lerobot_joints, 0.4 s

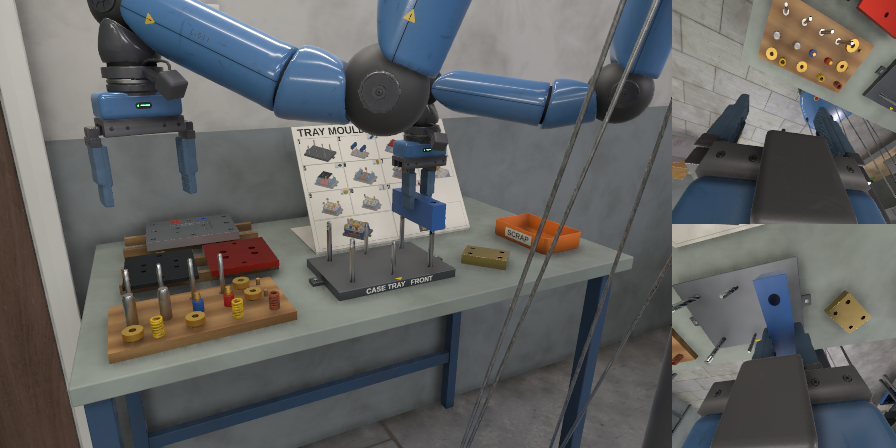R joints -32 3 95 0 -99 47, 401 -15 137, 0 0 -100, -25 -97 0, 30. L joints 40 14 101 0 -115 -40, 406 493 243, 0 0 -100, 0 -100 0, 94. Torso joints 845. Base. Camera -205 655 384, 75 -58 -31, -61 -79 -1
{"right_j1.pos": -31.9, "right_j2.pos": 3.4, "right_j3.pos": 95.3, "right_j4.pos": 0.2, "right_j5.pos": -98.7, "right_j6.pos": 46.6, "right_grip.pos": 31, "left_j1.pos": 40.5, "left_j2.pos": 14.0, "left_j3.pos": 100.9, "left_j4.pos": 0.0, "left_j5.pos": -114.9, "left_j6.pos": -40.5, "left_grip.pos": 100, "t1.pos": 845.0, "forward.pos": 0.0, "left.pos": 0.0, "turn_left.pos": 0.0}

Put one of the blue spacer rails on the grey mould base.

{"right_j1.pos": -32.0, "right_j2.pos": 3.2, "right_j3.pos": 93.0, "right_j4.pos": 0.2, "right_j5.pos": -96.2, "right_j6.pos": 46.7, "right_grip.pos": 17, "left_j1.pos": 40.5, "left_j2.pos": 14.0, "left_j3.pos": 101.0, "left_j4.pos": 0.0, "left_j5.pos": -114.9, "left_j6.pos": -40.5, "left_grip.pos": 100, "t1.pos": 845.2, "forward.pos": 0.1, "left.pos": -0.1, "turn_left.pos": 0.0}
